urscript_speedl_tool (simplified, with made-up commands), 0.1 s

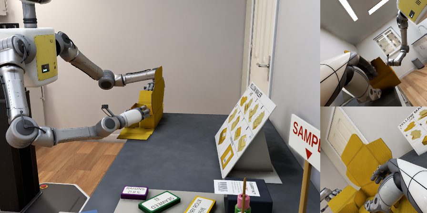R -113 424 1513, 13 13 98, 96 -27 -9, 54, tips 13 15 135, 25 86 135, 7 86 135, -11 86 131. L -66 442 1838, -14 64 -75, 12 76 63, 31, tips 15 -27 134, 25 -74 135, 6 -75 135, -12 -75 131. Base. Camera 1275, 0 26 97, 100 1 0

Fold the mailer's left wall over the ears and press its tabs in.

right: speedl(in_tool([0.000, 0.000, 0.000, 0.00, 0.00, 0.00]), a=5)
right: rq_move(109)
right: set_thumb([0.000, 0.000, 0.000])
right: set_index([0.000, 0.000, 0.000])
right: set_middle([0.000, 0.000, 0.000])
right: set_ring([0.000, 0.000, 0.000])
left: speedl(in_tool([-0.007, -0.095, 0.035, 0.00, 0.00, 0.00]), a=5)
left: rq_move(159)
left: set_thumb([-0.010, 0.032, 0.000])
left: set_index([0.000, -0.033, 0.000])
left: set_middle([0.001, -0.040, 0.000])
left: set_ring([0.000, -0.044, 0.000])
set_base([0.000, 0.000, 0.00])
